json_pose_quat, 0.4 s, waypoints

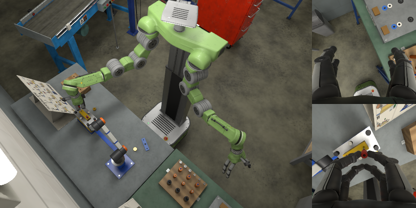R 636 -307 208, 0 0 -100, -50 -86 0, 10, tips 19 -12 146, 18 14 146, -18 6 145, -18 -5 145. L 269 719 261, 17 47 -87, 91 -42 -5, 126, tips 18 74 147, 18 -74 147, -18 -74 147, -18 74 147. Base. Camera 845 541 1505, -39 -32 -86, -68 73 4
{"right": {"position": [0.636, -0.307, 0.208], "rotation": [0.001, 0.966, -0.260, -0.002], "gripper": 0.010, "thumb": [0.019, -0.012, 0.146], "index": [0.018, 0.014, 0.146], "middle": [-0.018, 0.006, 0.145], "ring": [-0.018, -0.005, 0.145]}, "left": {"position": [0.269, 0.719, 0.261], "rotation": [0.160, -0.817, -0.516, -0.203], "gripper": 0.126, "thumb": [0.018, 0.074, 0.147], "index": [0.018, -0.074, 0.147], "middle": [-0.018, -0.074, 0.147], "ring": [-0.018, 0.074, 0.147]}, "base": [0.000, 0.000, 0.000]}

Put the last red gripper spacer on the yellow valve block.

{"right": {"position": [0.635, -0.306, 0.204], "rotation": [0.000, 0.965, -0.260, 0.001], "gripper": 0.000, "thumb": [0.019, -0.002, 0.142], "index": [0.018, -0.001, 0.140], "middle": [-0.018, -0.006, 0.139], "ring": [-0.018, 0.007, 0.139]}}
